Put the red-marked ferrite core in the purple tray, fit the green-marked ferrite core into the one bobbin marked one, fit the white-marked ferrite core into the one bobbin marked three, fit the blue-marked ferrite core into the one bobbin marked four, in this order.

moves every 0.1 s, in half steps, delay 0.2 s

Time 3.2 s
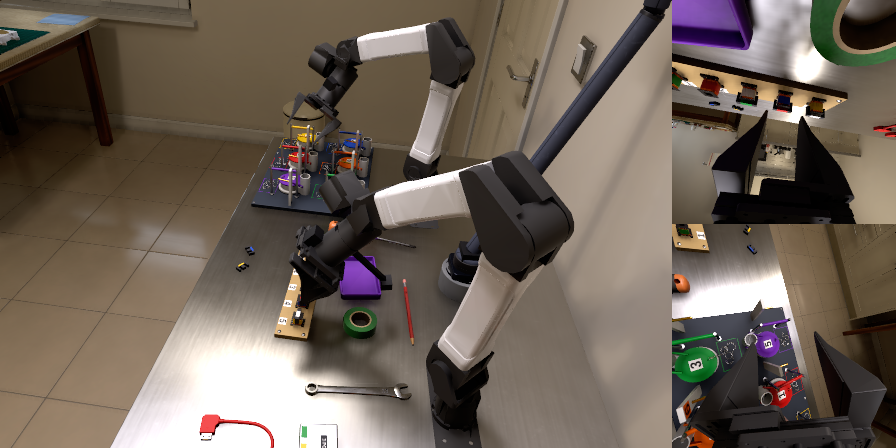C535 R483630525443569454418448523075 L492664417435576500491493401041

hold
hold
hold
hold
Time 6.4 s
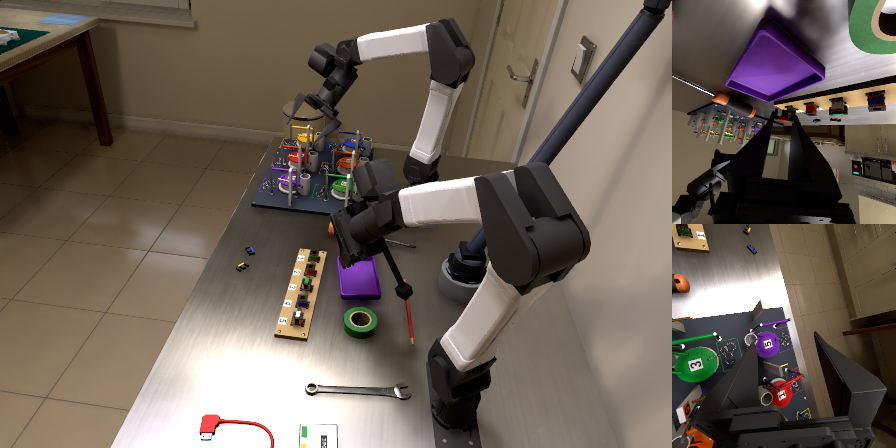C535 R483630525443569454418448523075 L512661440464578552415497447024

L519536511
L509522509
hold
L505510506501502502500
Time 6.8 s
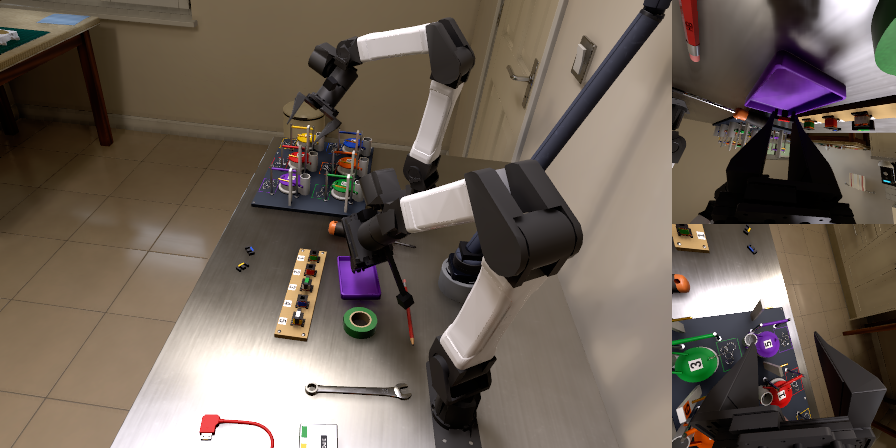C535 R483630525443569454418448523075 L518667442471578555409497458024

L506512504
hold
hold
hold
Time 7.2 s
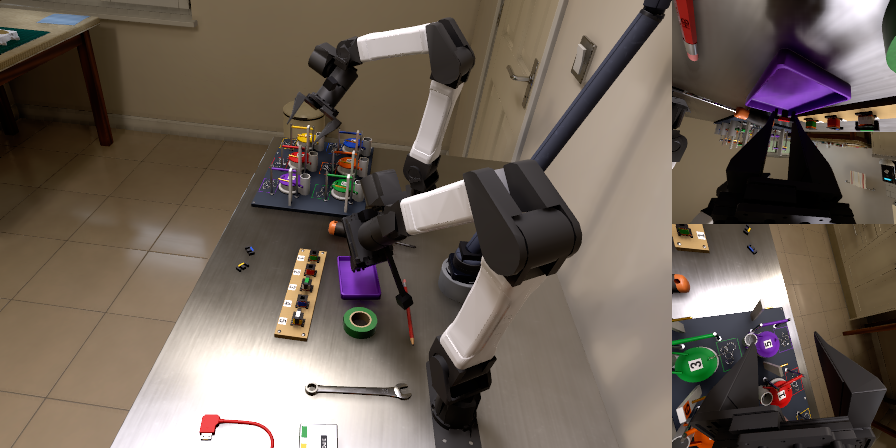C535 R483630525443569454418448523075 L517667443471577557409497458024

L505522497
L504530496
L504540496
L506546495
L504542496
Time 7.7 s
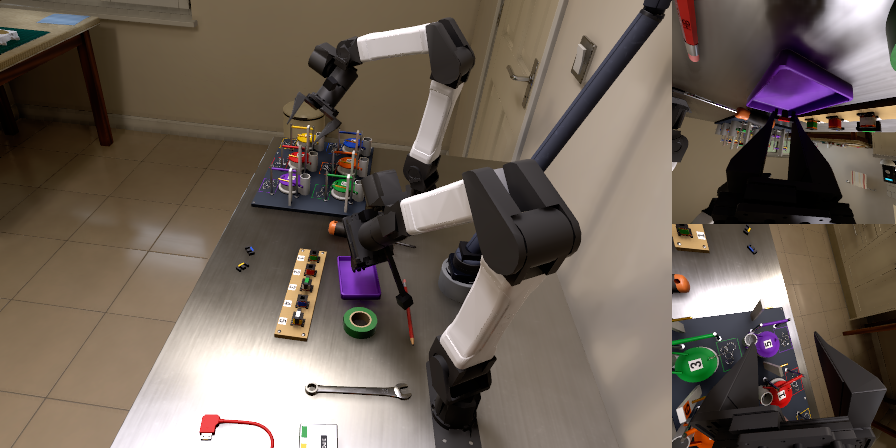C535 R483630525443569454418448523075 L517667444471577557409497458024

L504532498
hold
hold
L504516498
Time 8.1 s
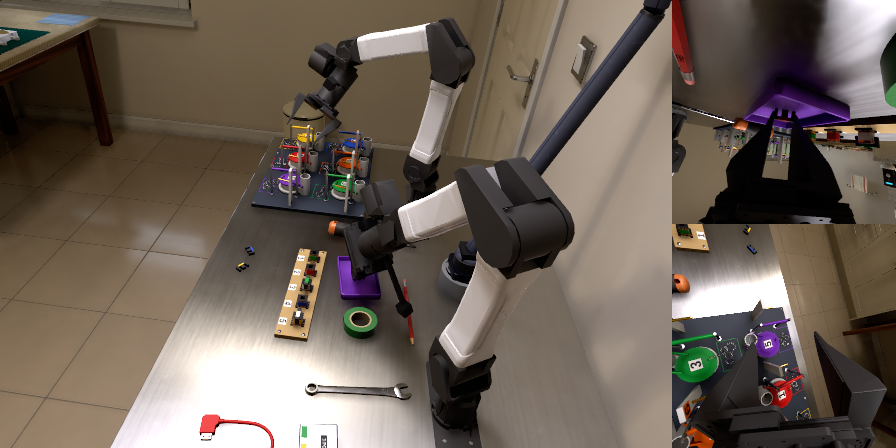C535 R483630525443569454418448523075 L518672443471578556409497458024

hold
L504516496497502499517
L504514496
L505512493
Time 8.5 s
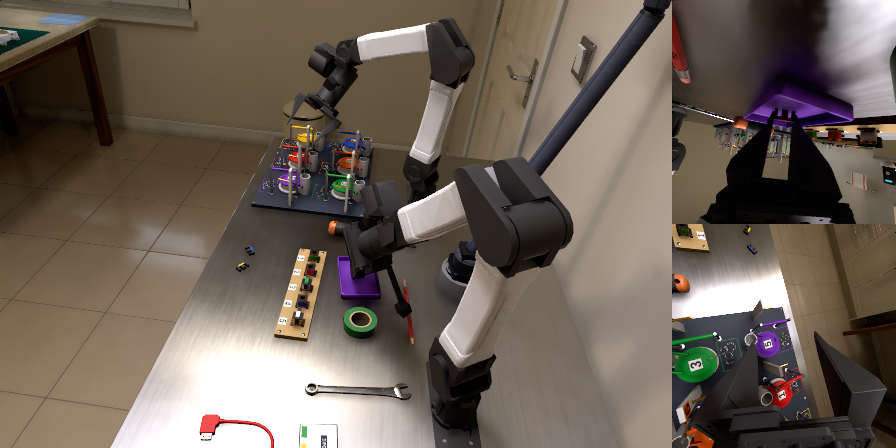C535 R483630525443569454418448523075 L518672443471577557409497458024

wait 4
L503486501500502500500
L498462505501500502500
L489438505503494501500
L478416504505484502500
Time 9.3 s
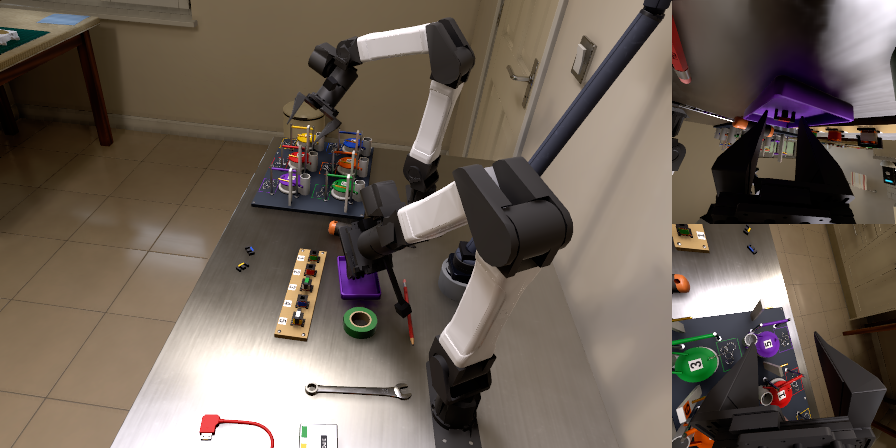C535 R483630525443569454418448523075 L518672443471577557409497458041

L463420503505470502500
L458444492500458500500
L453476474494448496500
L452496462488440495503
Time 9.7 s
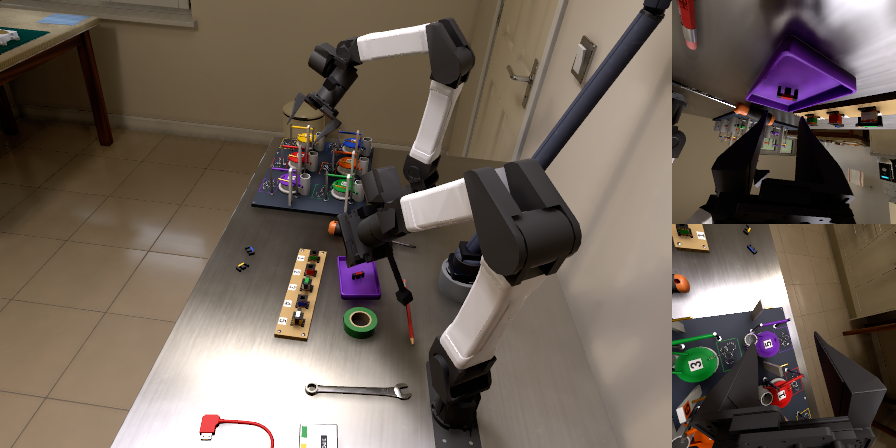C535 R483630525443569454418448523075 L516665444469576557410497456041

L448500459488436495500
L446498464489434496500
L445494467493434499500
L446490469494434501500
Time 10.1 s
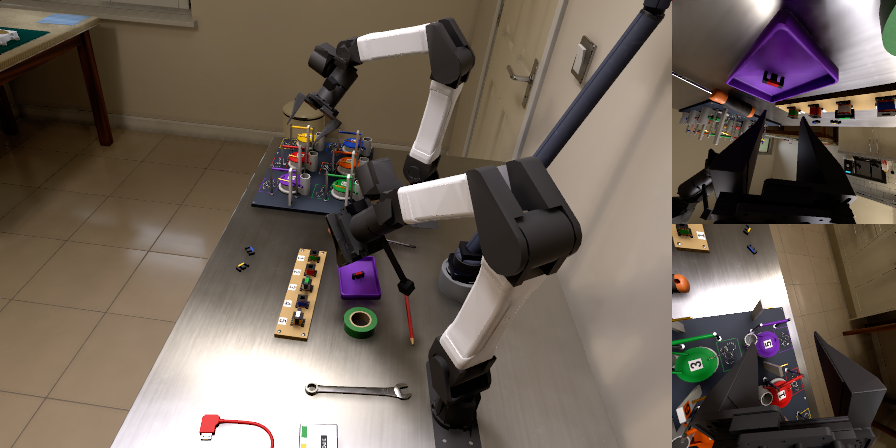C535 R483630525443569454418448523075 L510662441458577547423497436044

L445488467496434502500
L445488467497434504500
L445488467499434507500
L447490466498434510500
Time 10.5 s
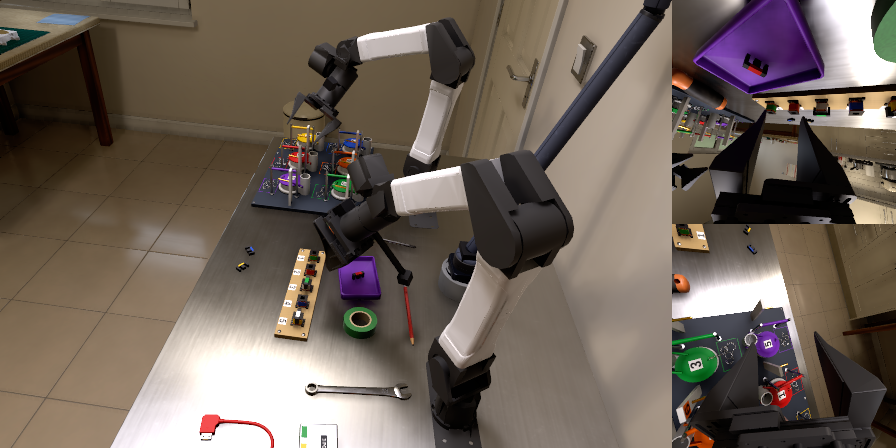C535 R483630525443569454418448523075 L504661438448578534442496419044

L447490466498434510500
L445490467499436512500
L444494468501440511500
L449502470500446509500
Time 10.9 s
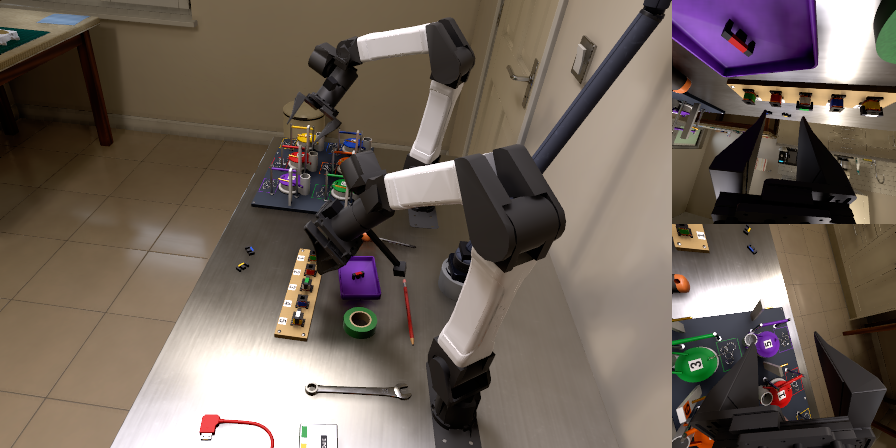C535 R483630525443569454418448523075 L499660435439577519464494407044

L458526474
L470550479498476501500
L478560482497488499500
L483558484
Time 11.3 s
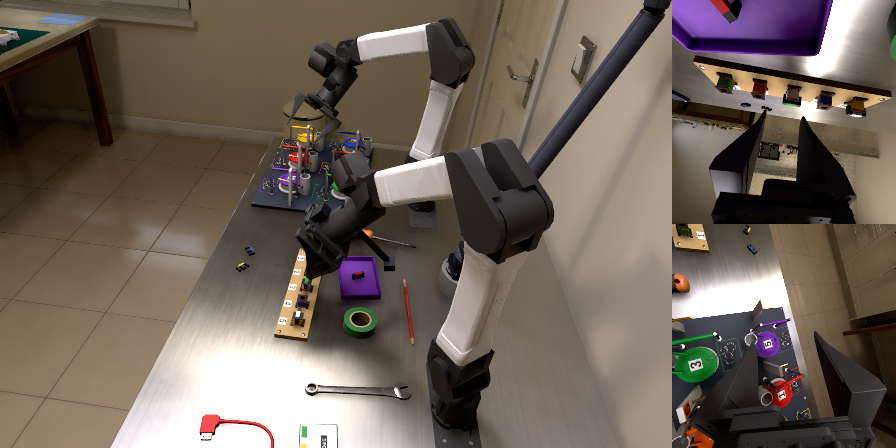C535 R483630525443569454418448523075 L493661431434575506484494401044

L488550486
L493534490
hold
hold
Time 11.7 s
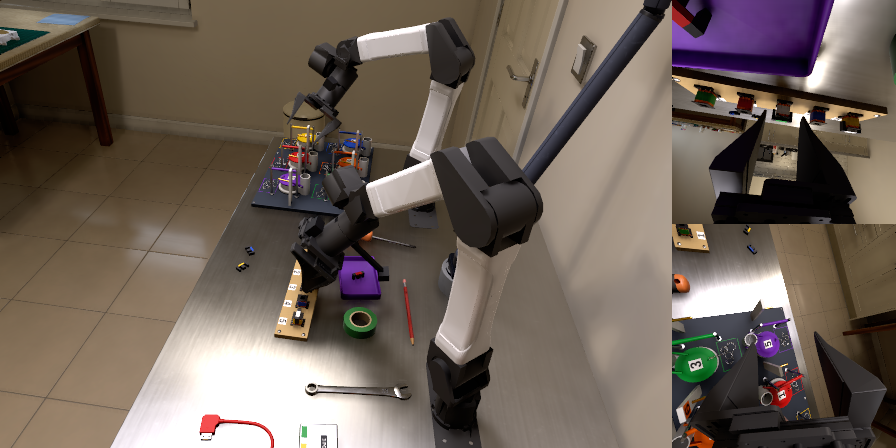C535 R483630525443569454418448523075 L492668429434576502488493401044

hold
hold
hold
L498514492496500497477
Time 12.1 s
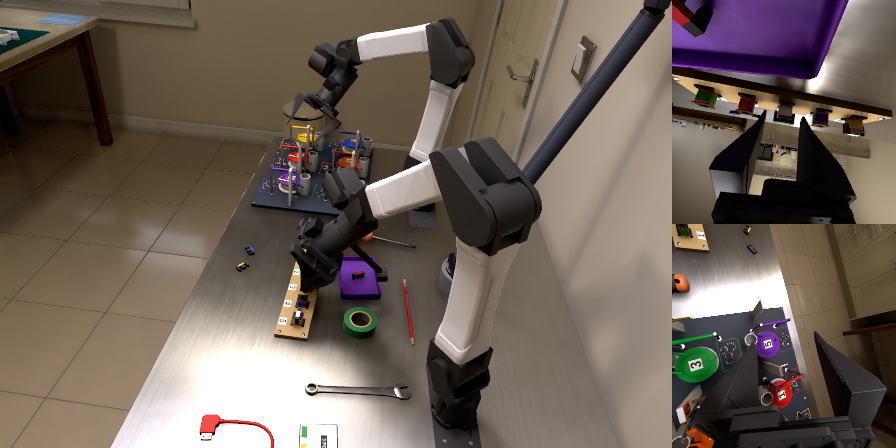C535 R483630525443569454418448523075 L491668430434575504488494401044

hold
hold
L499514489495500498494
hold
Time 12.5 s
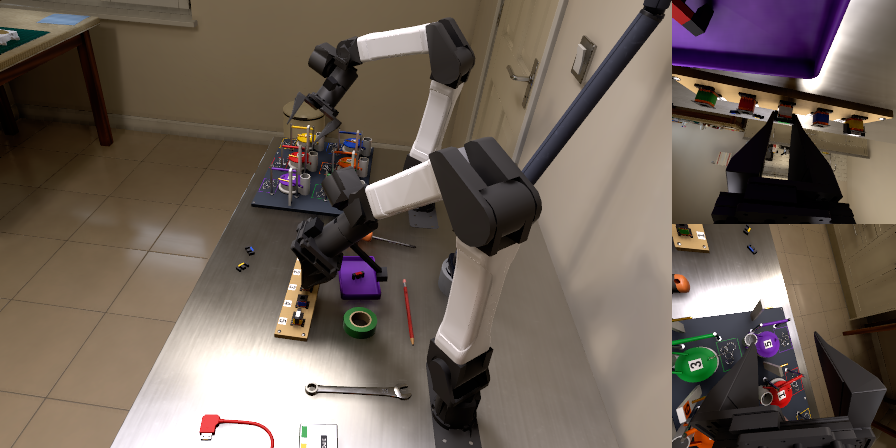C535 R483630525443569454418448523075 L491668430433575504488494401024

hold
L498510492497498499500
L497486499498498501500
L496458509502496504500
L496430524503496505500
L496408542505496506500
L499418570
L506442597507498505500
L515478602503498501500
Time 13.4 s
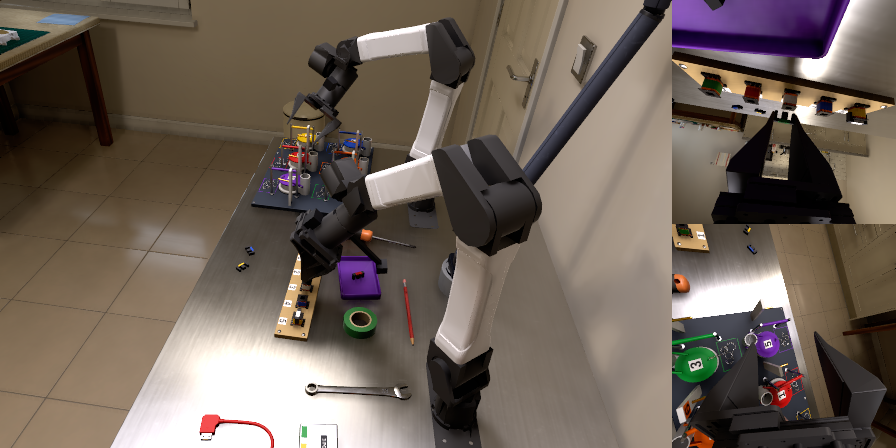C535 R483630525443569454418448523075 L491662433433574504488495401024

L522518597
L525546568
L524556544494494496500
L519552520
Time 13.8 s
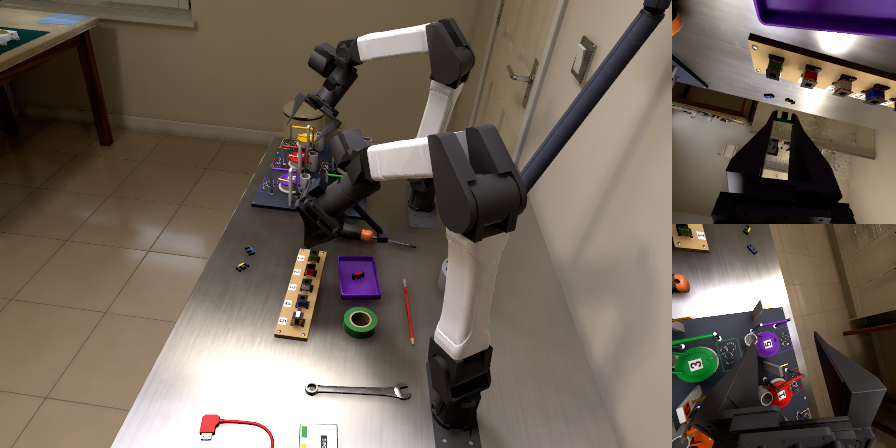C535 R483630525443569454418448523075 L491656449432573509487499401024

L514542506
L508530503499494503500
L504524500
hold
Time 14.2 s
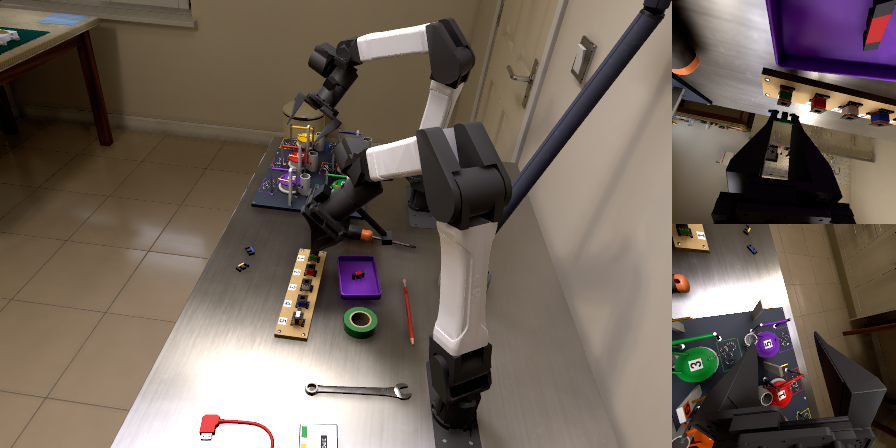C535 R483630525443569454418448523075 L494662452434574507487498401024

hold
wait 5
L501514497498500505500
L500510496499502507500
L502518495496504506500
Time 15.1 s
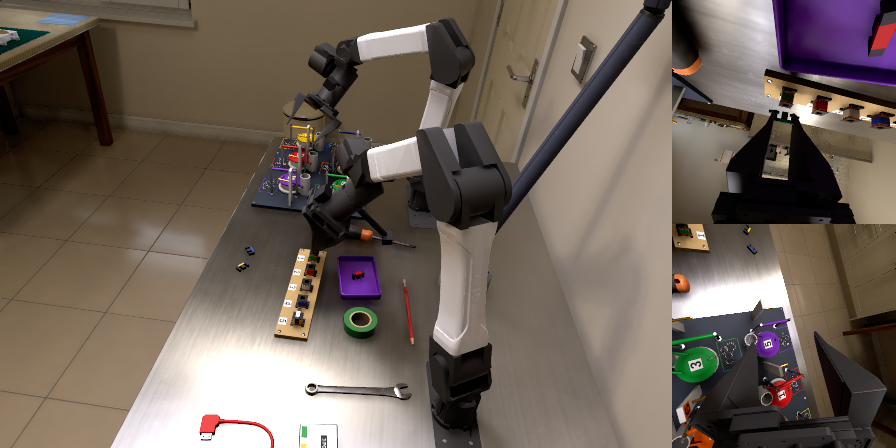C535 R483630525443569454418448523075 L495662453433574507488499401024

L504524494494504505500
L502524495
L503524496
L504528494493502504500
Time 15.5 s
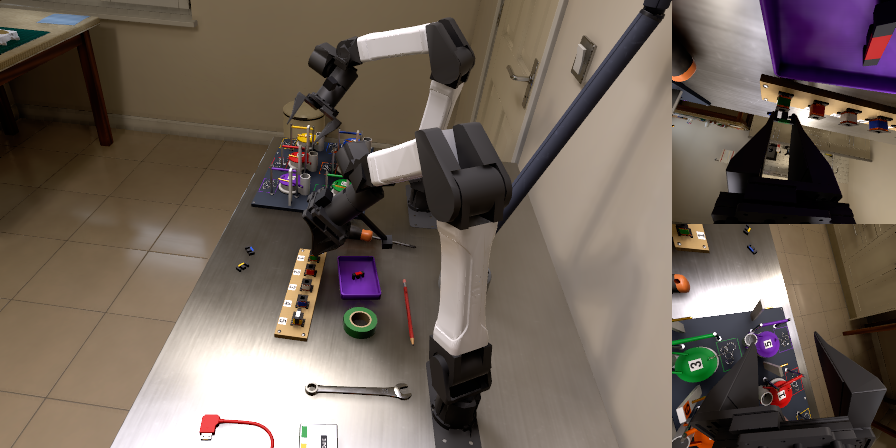C535 R483630525443569454418448523075 L495664452432573507488498401024

L505528493492502502500
L505530493491502500500
L504534491
L499538489
L493540486490500498500
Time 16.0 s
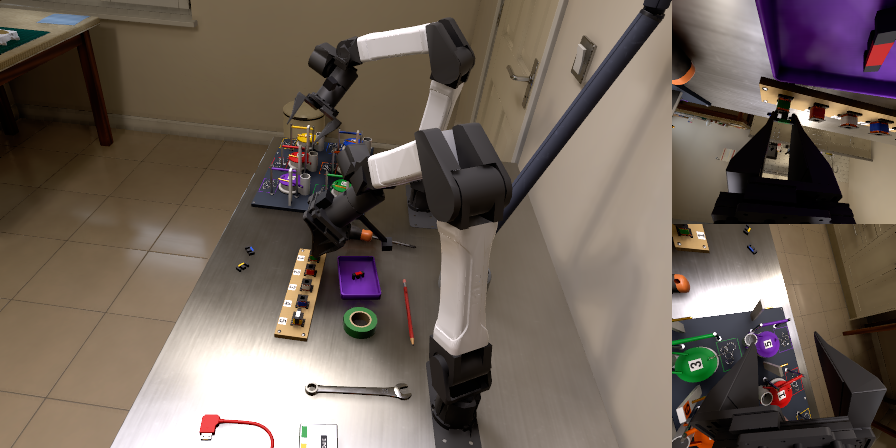C535 R483630525443569454418448523075 L495665452432573507488498401024

L493544486491500496500
L496548487492500493500
L501550488
hold
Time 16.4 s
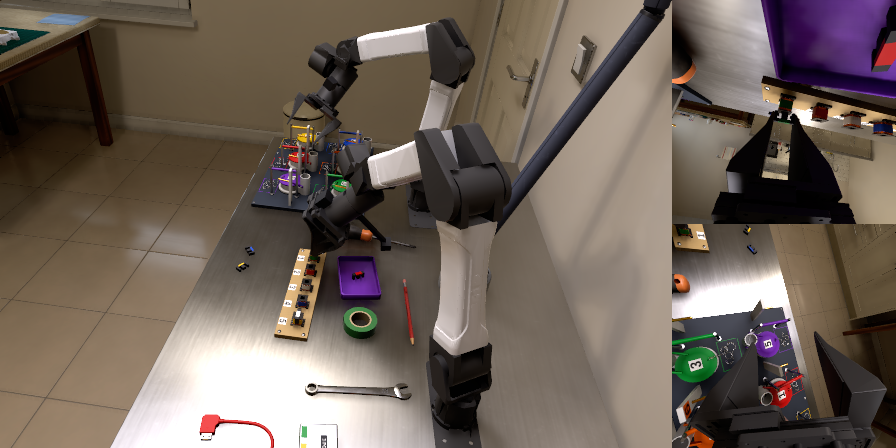C535 R483630525443569454418448523075 L494665453431572507488499401024

hold
hold
L500528487493502495512
L500524487494500496500
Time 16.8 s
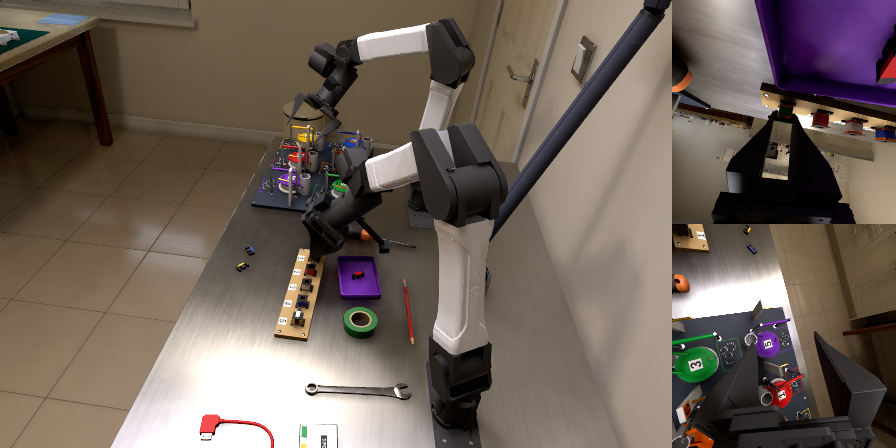C535 R483630525443569454418448523075 L493667453431572507488498401024

hold
L498522487
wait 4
L495490494497500499503
L494460496500500500505
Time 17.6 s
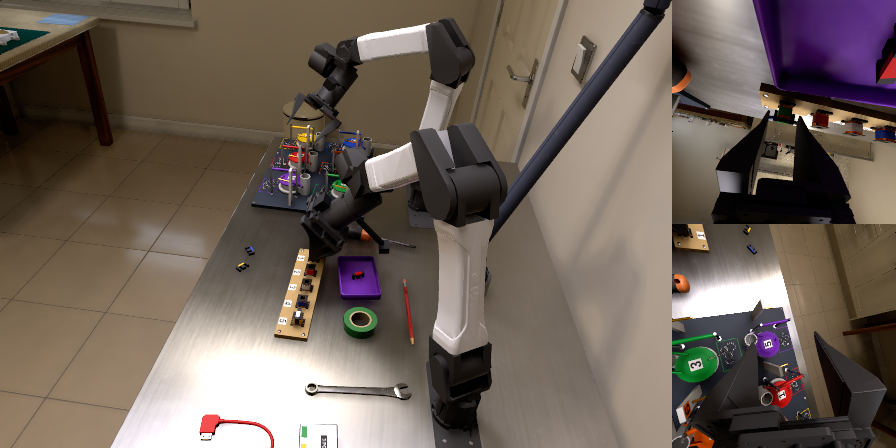C535 R483630525443569454418448523075 L493667453431572507488498401036

L496444482
L498434461497500499500
L492434430
L487444399503500501503
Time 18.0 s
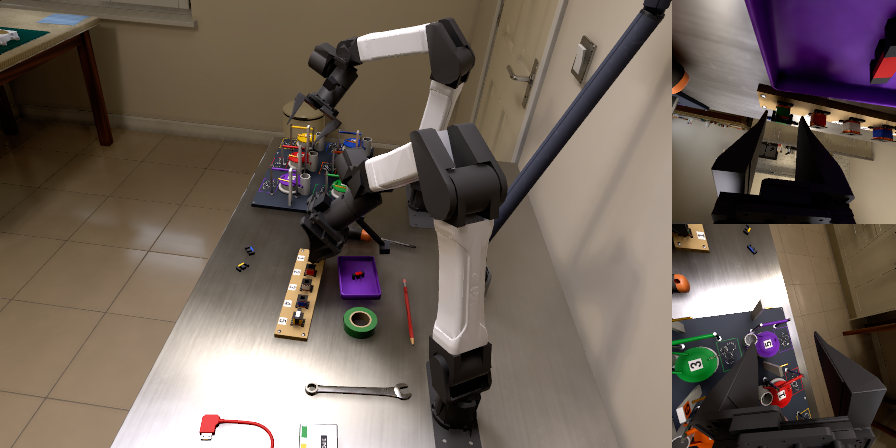C535 R483630525443569454418448523075 L493667452432573505488497401041

L488468356499500498500
L494496326493502495500
L497506329492504493500
L498504344495506494500
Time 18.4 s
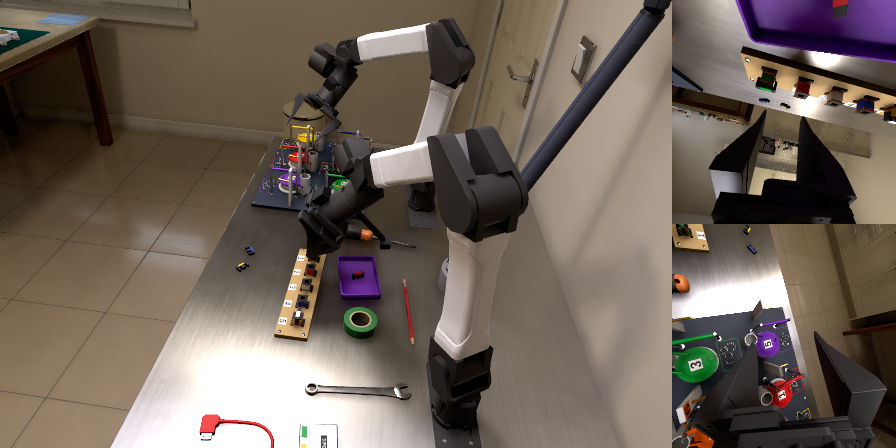C535 R483630525443569454418448523075 L492658442431572506490499400044

L497502374497508495500
L496508399
L495530431497512495500
L493554459496512493500
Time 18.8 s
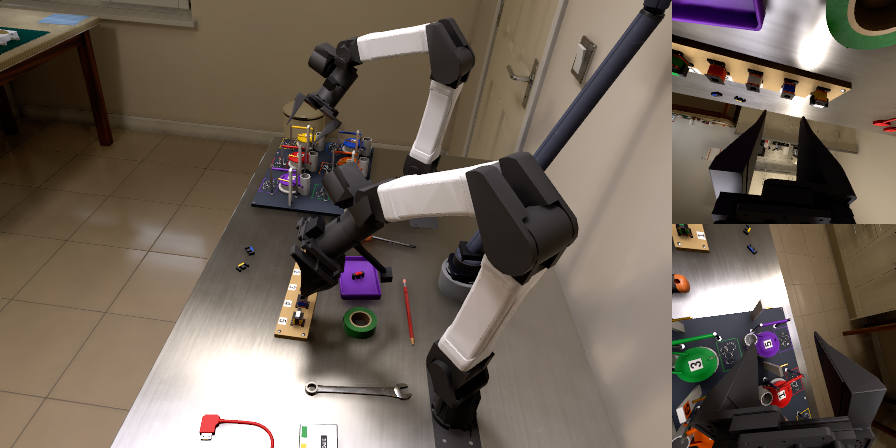C535 R483630525443569454418448523075 L492659416433574500494495400044

L492562479
L490558494
L490544503
L491528504502506499500
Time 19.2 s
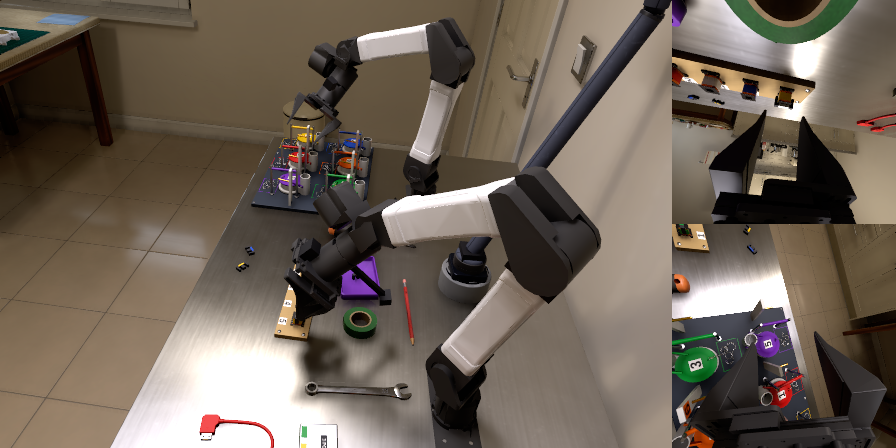C535 R483630525443569454418448523075 L491664406435576500492493401044

hold
hold
hold
hold
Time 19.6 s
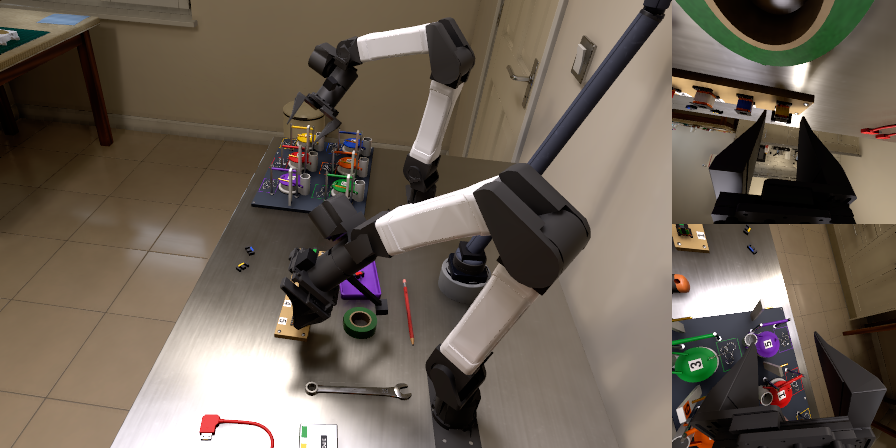C535 R483630525443569454418448523075 L490668407436576501490493401044

hold
L502514495498502496477
hold
hold
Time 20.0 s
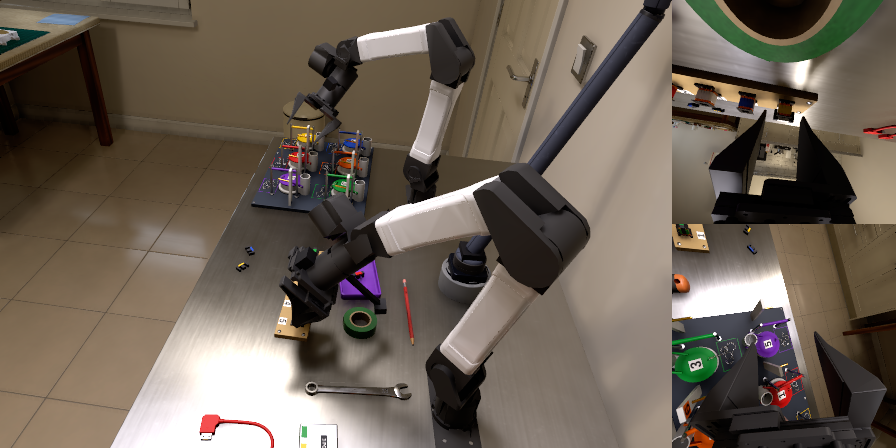C535 R483630525443569454418448523075 L490668407435576502489494401044

hold
L502512495498500496495
L502512495498500496494
L502508495
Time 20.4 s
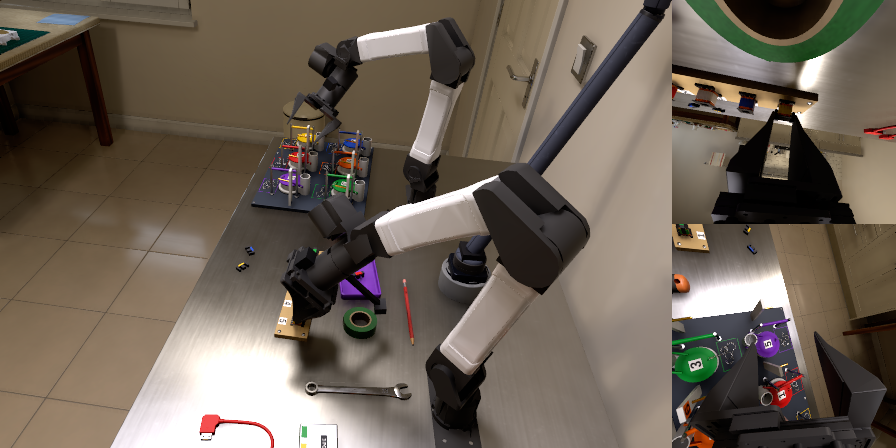C535 R483630525443569454418448523075 L490668407435576502489494401024

L497488499500502500500
L495464507503502501500
L494436519504500504500
L496412536507498505500
L499414565
L505436594507498505500
L513470603
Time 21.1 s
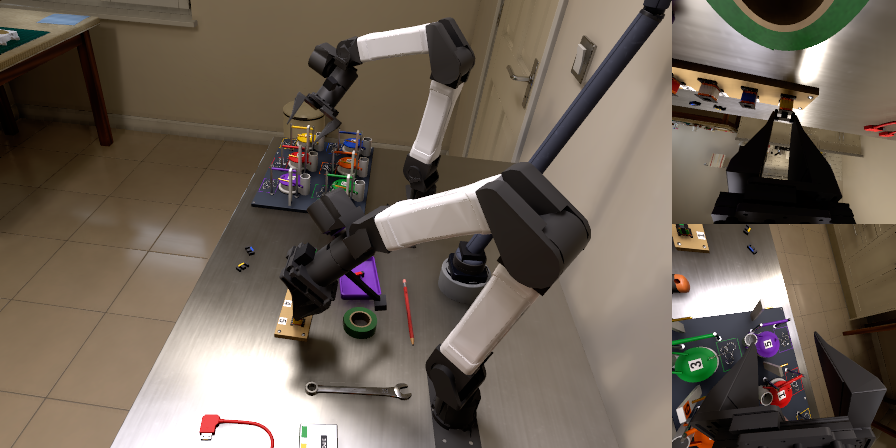C535 R483630525443569454418448523075 L490664408436576503489494401024

L519506596500496496500
L523536569
L521546543
L516542523
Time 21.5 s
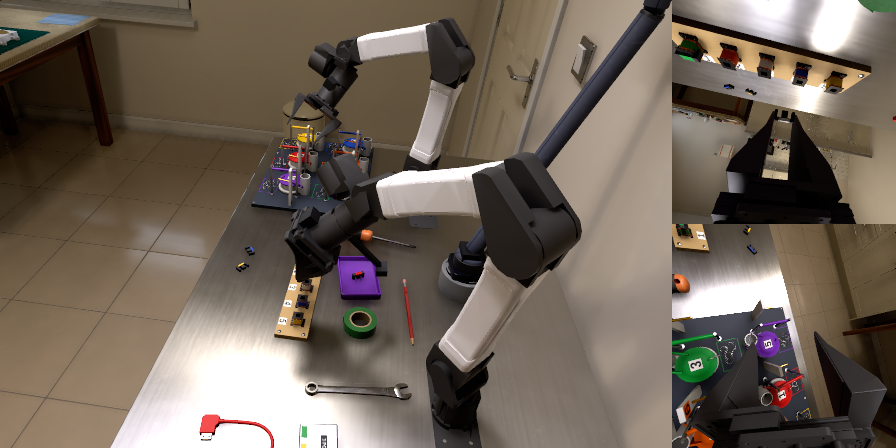C535 R483630525443569454418448523075 L490656423433574509485499401024

L511534513499492503500
L504526507
L503522501
hold
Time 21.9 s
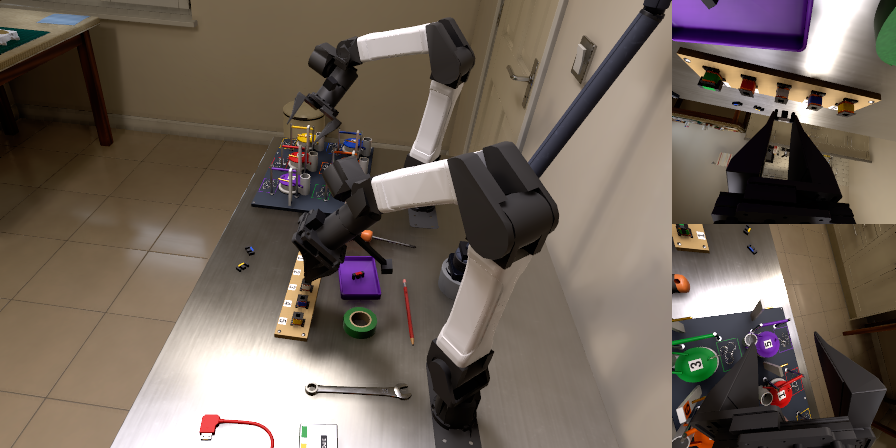C535 R483630525443569454418448523075 L493661429436576507486498401024

hold
hold
hold
hold
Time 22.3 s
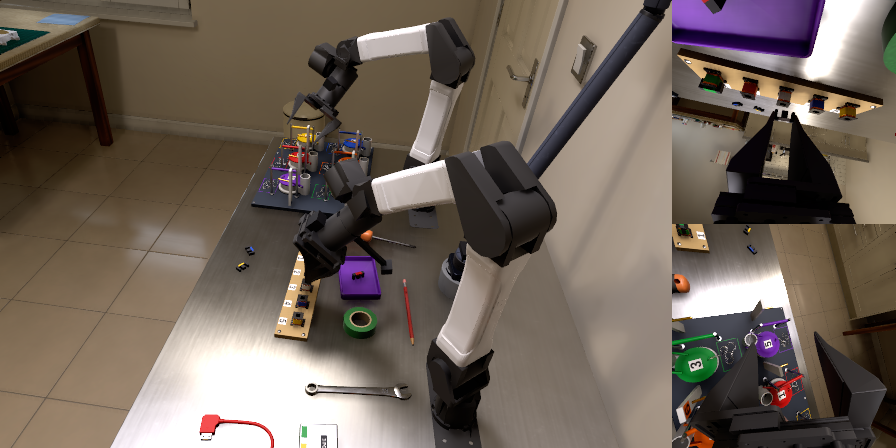C535 R483630525443569454418448523075 L493662429435575507488498401024

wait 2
L504520498497496504500
L504524498496496504500
L503526501
L503528501
L500526500
L500522500
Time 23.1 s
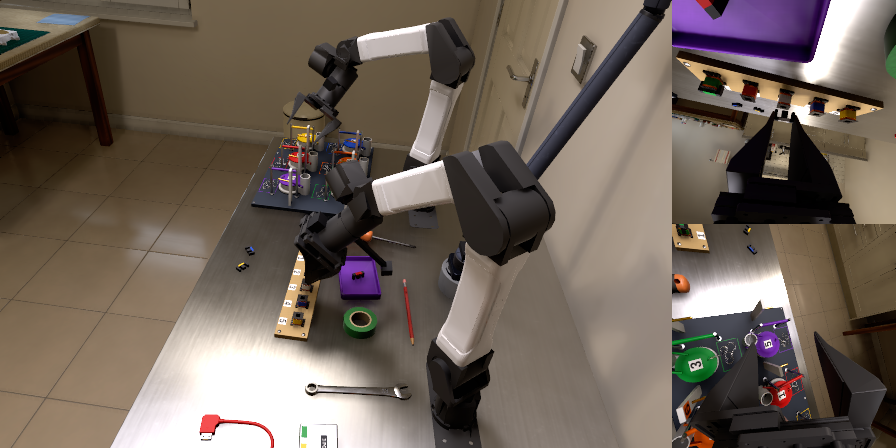C535 R483630525443569454418448523075 L493663429434575506488497401024

L504524498
L504524496
L506526495496498500500
L507530492495498498500
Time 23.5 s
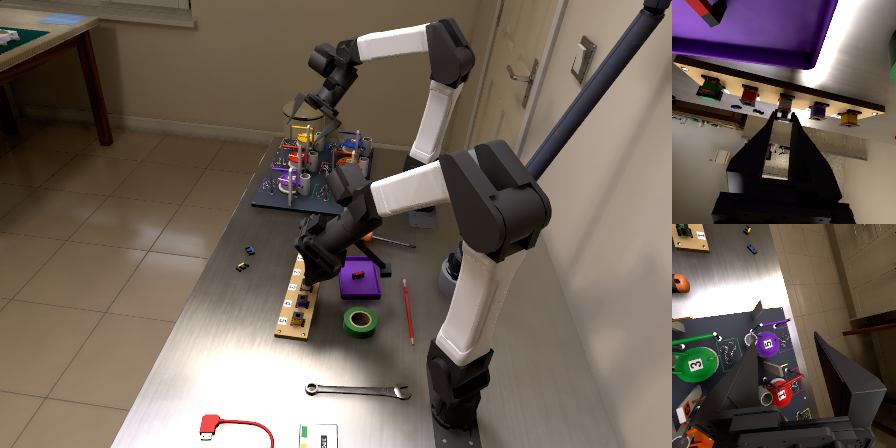C535 R483630525443569454418448523075 L493665430433574505489497401024

L503532487492498497500
L498534483491500496500
L501540484492500493500
L503542487493502490500
